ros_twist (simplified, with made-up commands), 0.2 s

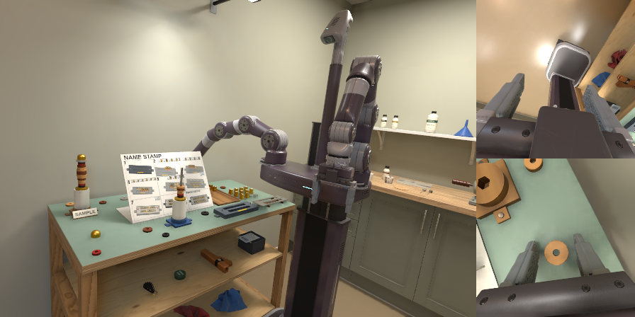R 267 -721 878, 51 -14 -85, -26 -97 0, 55. L 274 231 1103, -1 0 -100, 20 -98 0, 94. Base. Camera 1058 599 1363, -69 -70 -18, -72 68 10

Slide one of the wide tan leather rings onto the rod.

right_twist: {linear: {x: 0.003, y: -0.001, z: 0.000}, angular: {x: -0.01, y: -0.04, z: 0.00}}
right_gripper: {position: 0.015}
left_twist: {linear: {x: 0.000, y: 0.002, z: 0.000}, angular: {x: 0.00, y: 0.00, z: 0.00}}
left_gripper: {position: 0.094}
cmd_vel: {linear: {x: 0.000, y: 0.000}, angular: {z: 0.00}}
